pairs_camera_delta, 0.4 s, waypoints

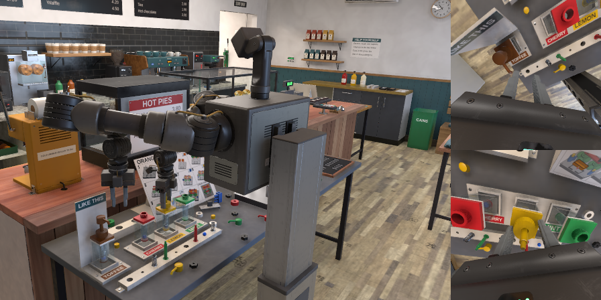R -255 227 1619, -3 96 29, 24 -28 93, 49. L -377 188 1343, -4 96 29, 98 -1 18, 28. Base. Camera 856, 3 -96 -29

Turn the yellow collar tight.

R: position x=+0 y=+0 z=-1 rotation rx=+1.7 ry=-52.9 rz=-15.9 | L: position x=+0 y=+0 z=+0 | base forward=+0 left=+0 turn_left=+0.0
